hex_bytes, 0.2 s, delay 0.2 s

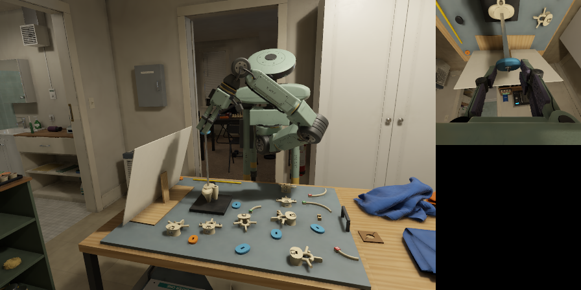R -51 158 932, -54 84 6, -27 -10 -96, 46. Base. Camera 1355, -1 24 97, 100 4 0

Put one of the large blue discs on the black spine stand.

8D57D8948800800800B36800800800
